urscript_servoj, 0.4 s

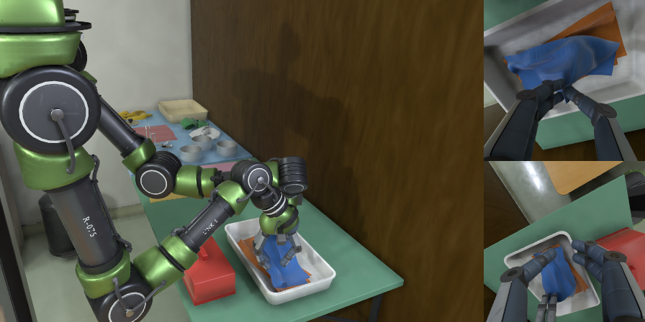R joints -13 4 120 -20 -89 -153, 504 -163 947, -1 1 -100, -94 34 2, 23, tips 0 -21 145, 12 19 147, -12 19 146. L joints -30 34 67 -40 -101 -93, 618 -14 899, -1 -2 -100, 43 90 -2, 0, tips 0 9 146, 12 -7 148, -12 -6 148. Torso joints 643. Base. Camera 125 -785 1523, 38 83 -40, 91 -40 3
servoj([-0.2250, 0.0645, 2.0958, -0.3518, -1.5599, -2.6718]) # right
rq_move(209) # right
set_thumb([0.000, -0.021, 0.145]) # right
set_index([0.012, 0.019, 0.147]) # right
set_middle([-0.012, 0.019, 0.146]) # right
servoj([-0.5274, 0.5984, 1.1633, -0.6955, -1.7710, -1.6225]) # left
rq_move(255) # left
set_thumb([0.000, 0.009, 0.146]) # left
set_index([0.012, -0.007, 0.148]) # left
set_middle([-0.012, -0.006, 0.148]) # left
set_torso([0.643])
set_base([0.000, 0.000, 0.0000])

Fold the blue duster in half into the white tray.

servoj([-0.1768, 0.1646, 1.9462, -0.1785, -1.5307, -2.7684]) # right
servoj([-0.4932, 0.5214, 1.3042, -0.5957, -1.6642, -1.7533]) # left
set_thumb([0.000, -0.011, 0.136]) # left
set_index([0.012, 0.009, 0.140]) # left
set_middle([-0.012, 0.010, 0.140]) # left
set_base([0.000, 0.000, -0.0003])
